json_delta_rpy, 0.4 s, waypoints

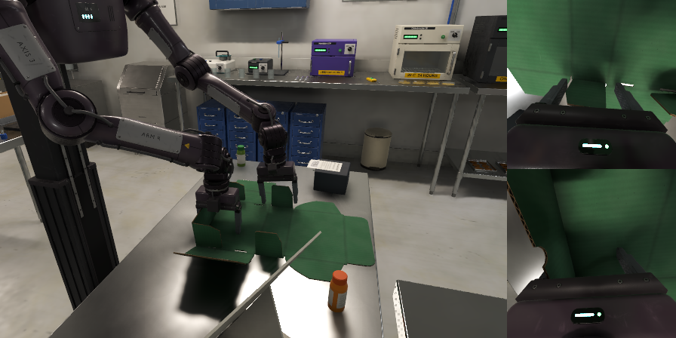R 423 -25 14, 2 0 -100, 100 4 2, 95. L 561 142 31, 12 0 -99, -99 -5 -12, 91. Base. Camera 718 -722 544, -24 87 -42, 96 26 -1

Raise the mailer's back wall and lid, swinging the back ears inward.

{"right": {"position": {"x": -1.7, "y": -1.2, "z": -10.4}, "rotation": {"roll": -0.1, "pitch": 2.5, "yaw": 0.4}}, "left": {"position": {"x": -20.7, "y": -2.2, "z": 24.2}, "rotation": {"roll": 0.1, "pitch": 1.5, "yaw": 0.1}}, "base": {"forward": 0.0, "left": -0.1, "turn_left": 0.0}}
